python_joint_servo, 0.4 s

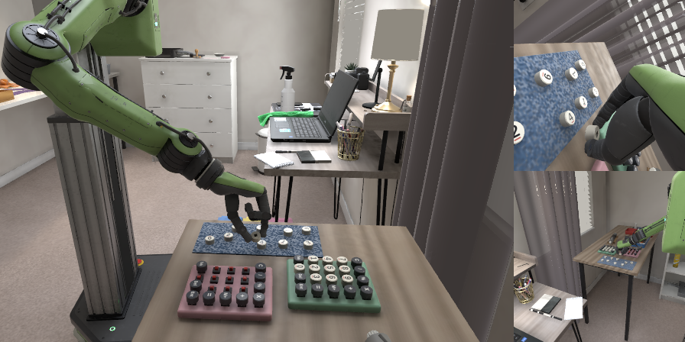R joints -36 65 94 -13 39, 381 -517 51, 24 -37 -90, 96 26 15, 8, tips 15 29 124, 16 60 126, 7 44 68, -10 42 60. Torso joints 740. Base. Camera 336 -1141 434, 7 93 -37, 100 -7 1
arm.servo_j([-0.623, 1.129, 1.640, -0.226, 0.679])
arm.gripper.move(0.008)
arm.move_thumb(0.015, 0.029, 0.124)
arm.move_index(0.016, 0.060, 0.126)
arm.move_middle(0.007, 0.044, 0.068)
arm.move_ring(-0.010, 0.042, 0.060)
torso.move(0.740)
base.move(0.000, 0.000, 0.000)

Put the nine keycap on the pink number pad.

arm.servo_j([-0.732, 1.266, 1.670, -0.180, 1.310])
arm.gripper.move(0.000)
arm.move_thumb(0.016, 0.034, 0.123)
arm.move_index(0.017, 0.056, 0.125)
arm.move_ring(-0.010, 0.041, 0.060)
